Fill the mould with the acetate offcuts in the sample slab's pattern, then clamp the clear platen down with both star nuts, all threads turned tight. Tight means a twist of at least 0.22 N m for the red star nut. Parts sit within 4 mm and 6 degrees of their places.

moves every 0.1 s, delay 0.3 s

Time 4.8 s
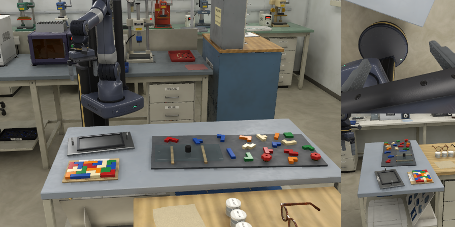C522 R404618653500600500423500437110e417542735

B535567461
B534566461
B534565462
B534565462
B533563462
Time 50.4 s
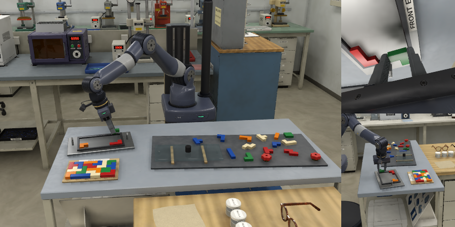C522 R438667606530595507475501597035e469580663

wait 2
R500500501
R499501502
R499502502501500499500
R500503501
R501504501500500500500
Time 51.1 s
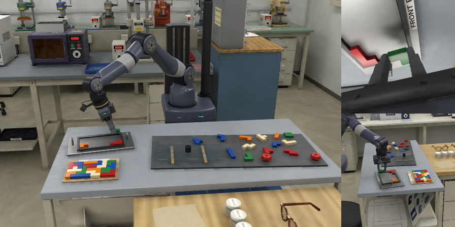C522 R438667606530595507475501597035e469580663

R501503501
R500503501
R500503501
R500503501
R501503500
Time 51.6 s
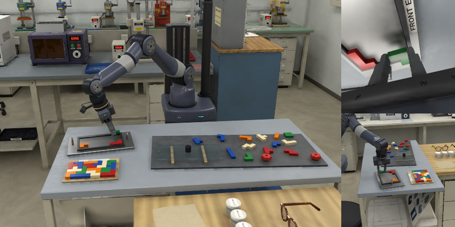C522 R438669606530595508475500597035e468581663

R501503500
hold
hold
R500499501
hold
